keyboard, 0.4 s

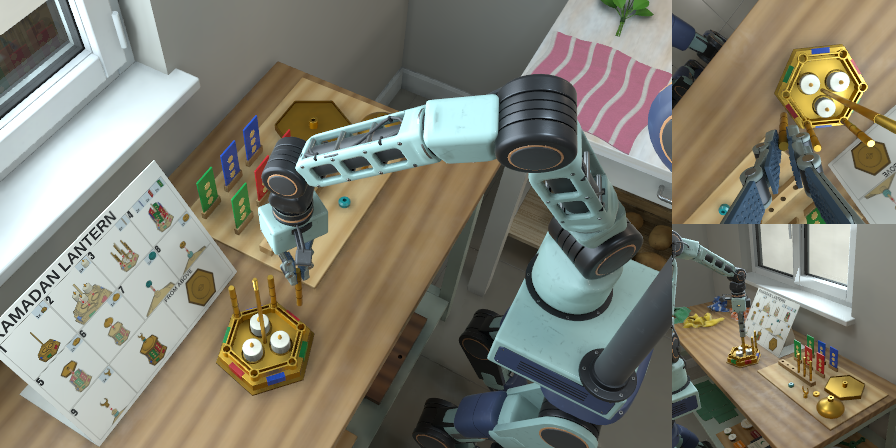R -59 1047 655, 0 100 1, -88 0 -47, 10. Base. Camera 1242, 1 81 59, 100 -1 0

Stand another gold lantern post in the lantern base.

> d2 f9 s24 q1 x10
